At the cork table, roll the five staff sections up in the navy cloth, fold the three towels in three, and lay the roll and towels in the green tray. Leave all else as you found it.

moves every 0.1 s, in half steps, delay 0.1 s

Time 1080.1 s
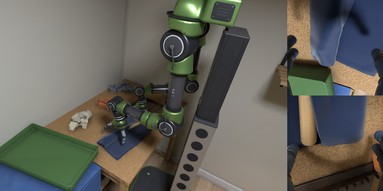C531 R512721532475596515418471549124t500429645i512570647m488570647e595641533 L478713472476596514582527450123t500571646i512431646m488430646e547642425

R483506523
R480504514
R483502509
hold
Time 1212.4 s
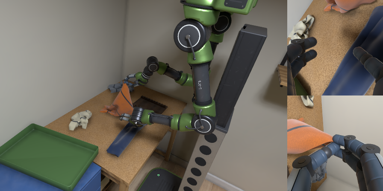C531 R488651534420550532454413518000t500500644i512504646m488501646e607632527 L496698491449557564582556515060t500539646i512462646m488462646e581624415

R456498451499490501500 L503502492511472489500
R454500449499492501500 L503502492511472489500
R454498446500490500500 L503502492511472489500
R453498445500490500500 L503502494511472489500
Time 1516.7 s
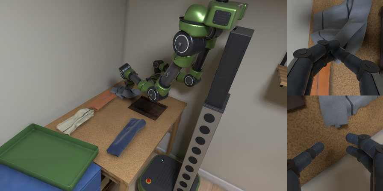C531 R537711640455585527440448561035t500474645i512525647m488525646e612652573 L492693599491570571573553456000t500502644i512500645m488498647e538646500

hold
hold
R501498496499502501500 L503496500
R501498496499504501500 L504492501
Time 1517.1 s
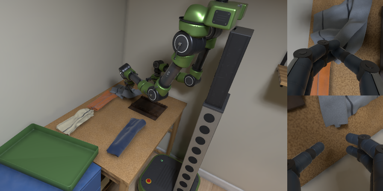C531 R537711640455585528441448561035t500474645i512525647m488525646e612652573 L492693599491570571573553456000t500502644i512500645m488498647e538646500

R501500493496508504500 L509484506501502501500
R500500492494514506500 L513478507503502503500
R501498490490518507500 L517472511506502503500
R500498489489520509500 L520468514506502503500
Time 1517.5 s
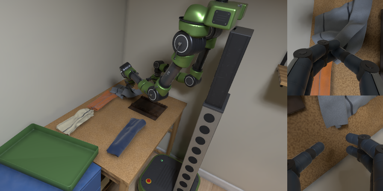C531 R537711639454584528445448566035t500474645i512525647m488525646e612652572 L493690600491569571572554456000t500502644i512500645m488498647e538646500

R500498489489522509500 L521464515506502503500
R500498489490522510500 L521464515
R500498489490522510500 L521464515506502503500
R500498486489522511500 L520464517506502503500
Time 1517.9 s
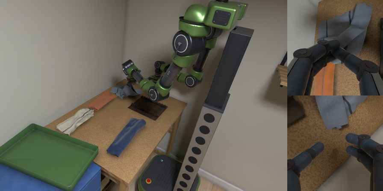C531 R537711638453584529457450576035t500474645i512525647m488525646e614652571 L497684603491567573571556457000t500502644i512500645m488498647e540646500

R500498486489522511500 L521464515506502503500
R499498487489522511500 L520464514506502503500
R500498489487522510500 L520464514506502503500
R500500489489522509500 L520464517506502503500
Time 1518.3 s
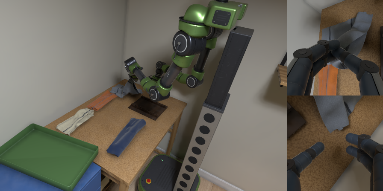C531 R537711636452583529471454584035t500474645i512525647m488525646e615652569 L500678606491565576569559458000t500502644i512500645m488498647e541646501

R500500489489520509500 L518466515506502503500
R500500489492518509500 L516470513
R501498490493512507500 L513478507503502503500
R501498493496508504500 L510484504
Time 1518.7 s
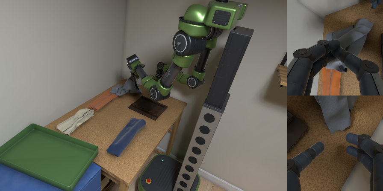C531 R537711634452582530483458589035t500474645i512525647m488525646e617652568 L503673609490563577568561459000t500502644i512500645m488498647e541646502

hold
hold
L501498499
hold
hold
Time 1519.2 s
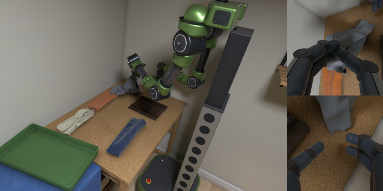C531 R537711634451582530486459590035t500474645i512525647m488525646e617652567 L504672610490562578567562459000t500502644i512500645m488498647e541646502

hold
hold
hold
hold
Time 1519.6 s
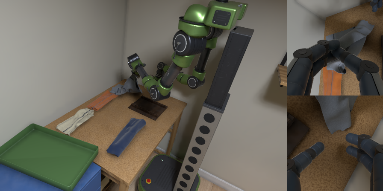C531 R537711634451582530486459590035t500474645i512525647m488525646e617652567 L504672610490562578567562459000t500502644i512500645m488498647e541646502

R499498499500504503500
R497500497500506503500
R494502494499512504500
R490504493499518507500
R489506492496524510500
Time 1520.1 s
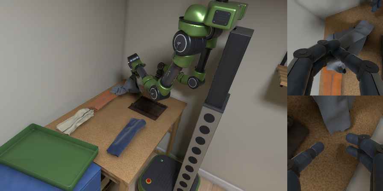C531 R536712633451581531491459591035t500474645i512525647m488525646e618652567 L504672610490562578567562459000t500502644i512500645m488498647e541646502

R486506492496526513500
R484506490496528513500
R484506490496530513500
R484508490496530513500
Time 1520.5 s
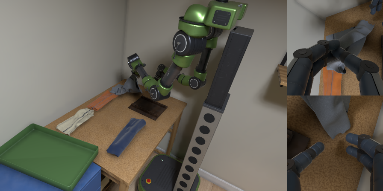C531 R533713632451579537508462592035t500474645i512525647m488525646e619652565 L504672610490562578567562459000t500502644i512500645m488498647e541646502

R484508490496530513500
R483508492496530513500
R483506492496530513500
R483506489496528513500
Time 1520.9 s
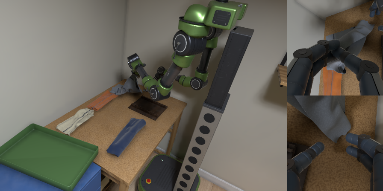C531 R530714631453577544527465590035t500474645i512525647m488525646e622652563 L504672610490562578567562459000t500502644i512500645m488498647e541646502

R484506490496528513500
R484506490497526511500
R487506493497524511500
R490504493500518508500
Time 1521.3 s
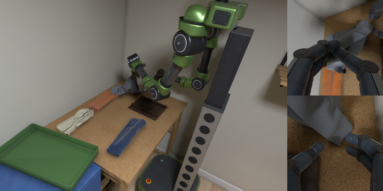C531 R527716630456575550544470585035t500474645i512525647m488525646e624651562 L504672610490562578567562459000t500502644i512500645m488498647e541646502

R494502494500512506500
R496500496500506503500
hold
hold
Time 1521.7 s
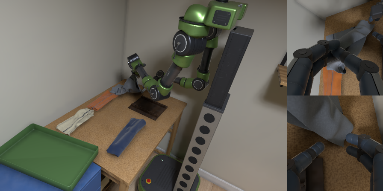C531 R526716630457574552551472581035t500474645i512525647m488525646e624651561 L504672610490562578567562459000t500502644i512500645m488498647e541646502

R501498499
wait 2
R500500500
R500504500
R496510501
R493514504
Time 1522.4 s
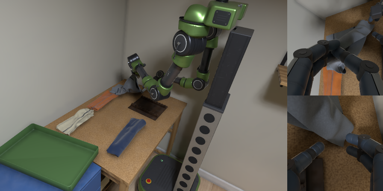C531 R526717630457574552551472581035t500474645i512525647m488525646e624651562 L504672610490562578567562459000t500502644i512500645m488498647e541646502

R490520507
R489522509
R489522511
R487520513
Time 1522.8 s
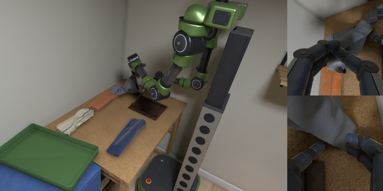C531 R524720631457574552551472581035t500474645i512525647m488525646e622652563 L504672610490562578567562459000t500502644i512500645m488498647e541646502

R486516514
R487514513
R490508510
R496504507
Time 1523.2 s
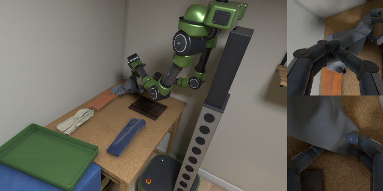C531 R522724634457574552551472581035t500474645i512525647m488525646e619652566 L504672610490562578567562459000t500502644i512500645m488498647e541646502

hold
R500500500
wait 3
Rt500502500i500497500m500498500
Rt500504500i500495500m500496500
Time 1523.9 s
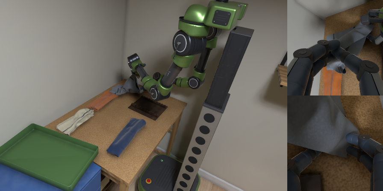C531 R521724635457574552551472581035t500474645i512525647m488525646e617652567 L504672610490562578567562459000t500502644i512500645m488498647e541646502

R501498499i500495500m500496500
Rt500504500i500495500m500496500
Rt500504500i500495500m500496500
Rt500504500i500495500m500496500
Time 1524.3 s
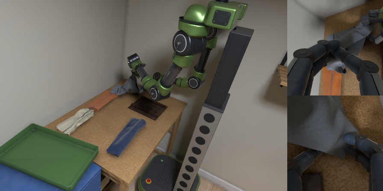C531 R521724635457574552551472581026t500478645i512520647m488522646e617652567 L504672610490562578567562459000t500502644i512500645m488498647e541646502

Rt500504500i500495500m500496500
Rt500504500i500495500m500496500
Rt500504500i500495500m500496500
Rt500504500i500495500m500496500
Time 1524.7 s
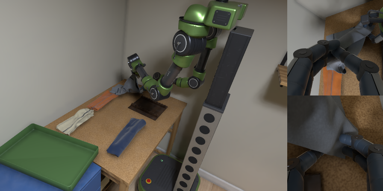C531 R521724635457574552551472581015t500483645i512514647m488516646e617652567 L504672610490562578567562459000t500502644i512500645m488498647e541646502

Rt500504500i500495500m500496500
Rt500504500i500494500m500496500
Rt500504500i500494499m500495500
Rt500504500i500494499m500495500
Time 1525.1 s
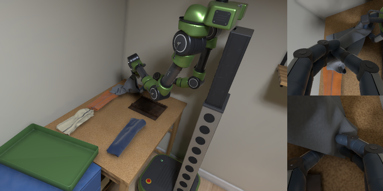C531 R521724635457574552551472581005t500488645i512508647m488512646e617652567 L504672610490562578567562459000t500502644i512500645m488498647e541646502

Rt500504500i500495500m500495500
Rt500504500i500496500m500495500
Rt500505500i500496500m500495500
Rt500505500m500495500
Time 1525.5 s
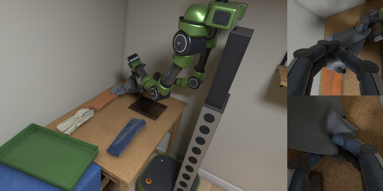C531 R521724635457574552551472581000t500491646i512504647m488506647e617652567 L504672610490562578567562459000t500502644i512500645m488498647e541646502

Rt500506499m500495500
Rt500509496i500491496m500494497
Rt500518490i500484492m500487493
Rt500525485i500478488m500481489
Ri500478488m500481490
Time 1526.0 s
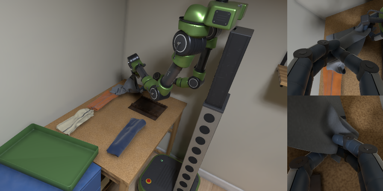C531 R521724635457574552551472581000t500493646i512504648m488504647e617652567 L504672610490562578567562459000t500502644i512500645m488498647e541646502

hold
R503498500i500479489
hold
hold
R503500500
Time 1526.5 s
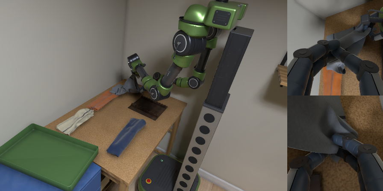C531 R521724635457574552551472581000t500494645i512503647m488503646e618652567 L504672610490562578567562459000t500502644i512500645m488498647e541646502

hold
R503500500
R503498500
R503498500
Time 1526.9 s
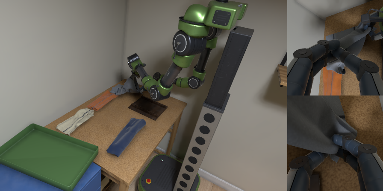C531 R522724635457574552551472581000t500494645i512503647m488503646e617652567 L504672610490562578567562459000t500502644i512500645m488498647e541646502

R504498501
hold
hold
hold
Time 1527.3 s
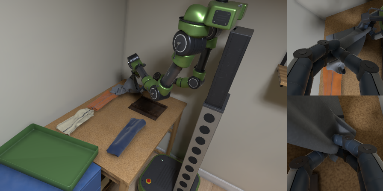C531 R522724636457574552551472581000t500494645i512503647m488503646e618652567 L504672610490562578567562459000t500502644i512500645m488498647e541646502

hold
R501500499
hold
hold
R500498500
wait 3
R503494500500498500500 L499494496
R501486501503496500500 L497490494501498501500
R501474504506490497500 L491484492500498503500
R501462507508484497500 L489478489499496507500
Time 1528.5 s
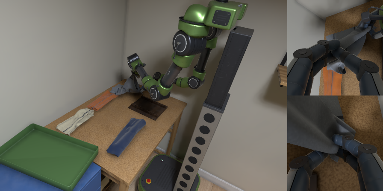C531 R522723636456573552550471582000t500494645i512503647m488503646e618652567 L503671610490562578567562459000t500502644i512500645m488498647e541646502

R500450511511480494500 L484472485497496508500
R500442514511476494500 L482466485499494510500
R500438514513474493500 L480466483497494508500
R497434514513472493500 L480464486499494510500
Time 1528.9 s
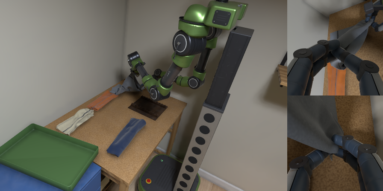C531 R522716638453572551540466585000t500494645i512503647m488503646e618652567 L501667608486562577565564460000t500502644i512500645m488498647e541646502

R497434514513474493500 L480464486499494510500
R494432514513474493500 L480464486499494510500
R496432513513474493500 L480462486499494510500
R496432513514474494500 L480462489496492510500
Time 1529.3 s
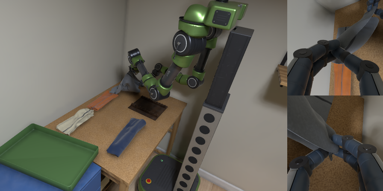C531 R521704641447570548523457587000t500494645i512502647m488503646e616652569 L496661606479562575563568462000t500502644i512500645m488498647e541645503

R496432513516474493500 L480462489497492511500
R493430513518476496500 L482464490499492513500
R490430513520478494500 L482464490501494513500
R490430513521478496500 L480462492501494513500
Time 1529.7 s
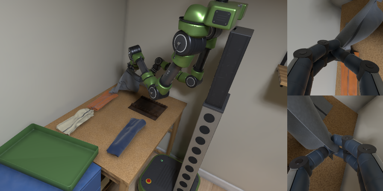C531 R520693643443568546510450586000t500494645i512502647m488503646e614652570 L493655604472562574560571463000t500502644i512500645m488498647e540645504

R490428513521478496500 L480462492501492513500
R489428514520478497500 L480462492501492513500
R487428513520478497500 L482462493500492511500
R487428513521478496500 L480462494500492511500
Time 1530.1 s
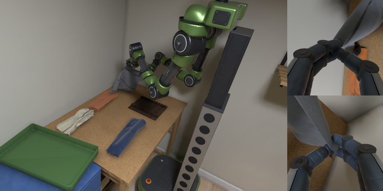C531 R518681646438564546497439579000t500495645i512502647m488502646e612652573 L489649603465559573557575466000t500502644i512500645m488498647e540644505

R487426513521478496500 L480462494500492514500
R489426511521478496500 L482462493500494514500
R487424510520478497500 L483462492501494513500
R487424507521478496500 L483464492501494513500
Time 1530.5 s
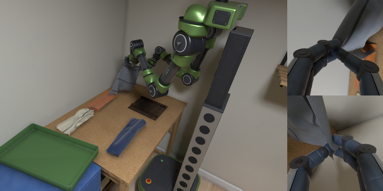C531 R516669648434560545486430570000t500495645i512502647m488502646e608651577 L486643603458556571552579469000t500502644i512500645m488498647e539644506

R489424506523480497500 L483464492500494514500
R489424506525482497500 L483464492501494516500
R489424503527486498500 L484466490500496517500
R489424503527490498500 L484468487500498517500
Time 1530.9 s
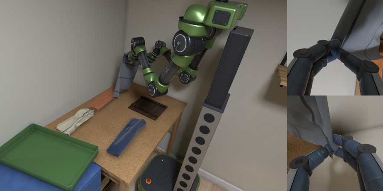C531 R513656650429555545476422558000t500495645i512502647m488502646e604650581 L482636602451552570547583471000t500502644i512500645m488498647e538643508

R489422500530492498500 L484468487499500518500
R489422500530492498500 L484466487500500520500
R489422500530492498500 L487468487500500520500
R490422499530492498500 L487468487500500520500
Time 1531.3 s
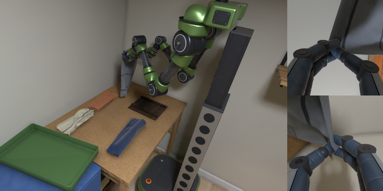C531 R511643650427548549472414543000t500495645i512502647m488502646e600649583 L479631600446547570538588471000t500502644i512500645m488498647e538643508

R492426500528492500500 L487472487500500517500
R493434499524494498500 L489476489499500516500
R496450499517496500500 L491482489500500511500
R497466500511496500500 L494486492500498508500
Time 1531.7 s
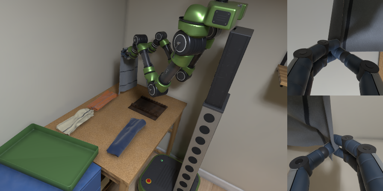C531 R509630650425540553470409527000t500495645i512502647m488502646e596648585 L477626599442541570529591470000t500502644i512500645m488498647e539643508

R500482500507498501500
hold
R503496500
hold
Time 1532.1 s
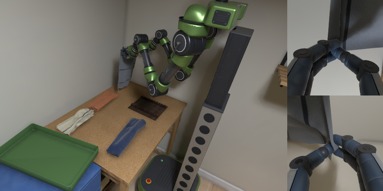C531 R508626650424537553470407522000t500495645i512502647m488502646e595648585 L476624599440539570525592471000t500502644i512500645m488498647e539643508

hold
hold
hold
hold
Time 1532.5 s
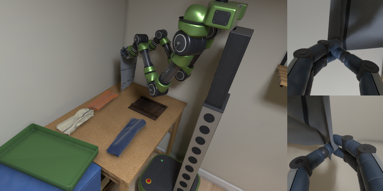C531 R508626650424537554470407522000t500495645i512502647m488502646e595648585 L476624599440539570525592471000t500502644i512500645m488498647e539643508

hold
hold
hold
hold
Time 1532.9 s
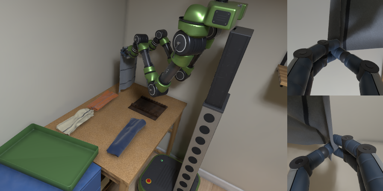C531 R508626650424537554470407522000t500495645i512502647m488502646e595648585 L476624599440539570525592471000t500502644i512500645m488498647e539643508

hold
hold
hold
hold
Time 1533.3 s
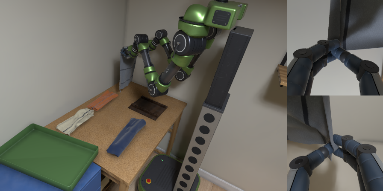C531 R508626650424537554470407522000t500495645i512502647m488502646e595648585 L476624599440539570525592471000t500502644i512500645m488498647e539643508

hold
hold
hold
hold
